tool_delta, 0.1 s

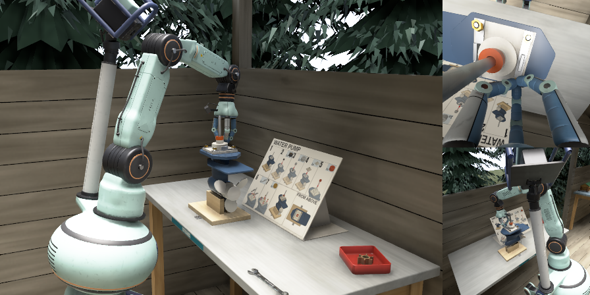R 13 315 1712, -5 99 -13, -15 12 98, 1, tips 0 -7 144, 10 2 145, -7 5 144. Base. Camera 1313, 0 20 98, 100 0 0

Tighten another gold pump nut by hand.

R499501504498500555499t500505498i488496494m509494495 B500500500
